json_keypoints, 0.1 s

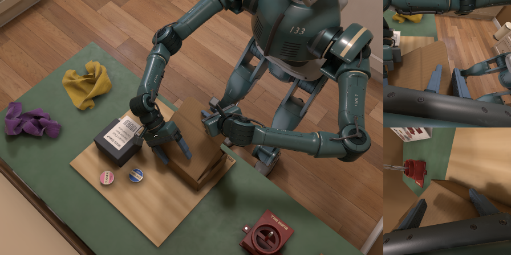R 604 0 116, 7 75 -66, 44 -62 -65, 90. L 452 0 220, -25 -72 -64, -95 31 3, 23. Base. Camera 957 352 1290, -35 -29 -89, -67 74 2
{"right": {"points": [595.1, -89.3, 195.5, 579.9, 34.3, 151.9, 628.2, -33.8, 80.5]}, "left": {"points": [482.3, 86.9, 297.3, 431.5, 6.4, 221.1, 472.1, -6.6, 219.7]}, "base": [0.0, 0.0, 0.000]}

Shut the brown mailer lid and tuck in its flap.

{"right": {"points": [588.5, -90.3, 188.7, 573.1, 33.1, 144.5, 622.7, -35.0, 73.8]}, "left": {"points": [472.7, 85.8, 290.4, 429.8, 5.7, 209.2, 469.9, -7.4, 212.0]}, "base": [0.2, 0.0, 0.000]}
